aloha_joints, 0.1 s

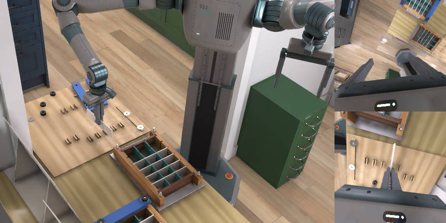R joints 77 68 -110 117 70 -64 -5, 456 -399 969, 0 1 -100, 86 -51 0, 3. L joints 138 48 -120 92 -60 97 -143, 575 357 1454, 0 0 -100, 0 -100 0, 128. Torso joints 924. Base. Camera 1837 224 2320, -74 -17 -65, -28 96 7
[2.406, 0.833, -2.099, 1.598, -1.040, 1.692, -2.491, 1.00, 1.348, 1.182, -1.923, 2.034, 1.218, -1.114, -0.091, 0.03, 0.924, 0.000, 0.000, 0.000]

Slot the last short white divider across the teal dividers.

[2.405, 0.830, -2.099, 1.591, -1.039, 1.693, -2.495, 1.00, 1.434, 1.078, -1.940, 2.091, 1.256, -1.185, -0.330, 0.00, 0.922, 0.000, 0.000, 0.000]
